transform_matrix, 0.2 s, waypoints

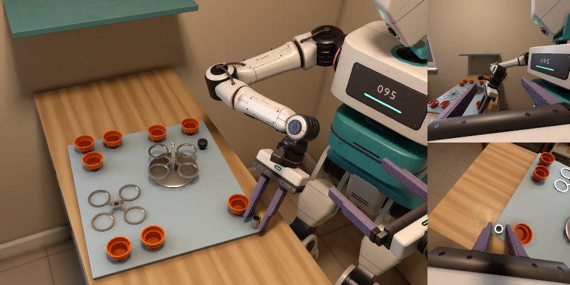R 470 -81 43, 47 0 -88, 1 -100 0, 38. L 402 105 283, -25 -97 -7, -96 24 14, 128. Camera 1064 322 901, -54 -52 -66, -72 69 5
right matrix: 0.884 0.014 0.467 0.470 0.014 -1.000 0.005 -0.081 0.467 0.002 -0.884 0.043; gripper: 0.038
left matrix: 0.116 -0.962 -0.246 0.402 -0.100 0.235 -0.967 0.105 0.988 0.137 -0.069 0.283; gripper: 0.128

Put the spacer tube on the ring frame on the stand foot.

right matrix: 0.883 0.013 0.469 0.470 0.009 -1.000 0.010 -0.082 0.469 -0.005 -0.883 0.040; gripper: 0.000
left matrix: 0.116 -0.962 -0.246 0.402 -0.100 0.235 -0.967 0.104 0.988 0.137 -0.069 0.283
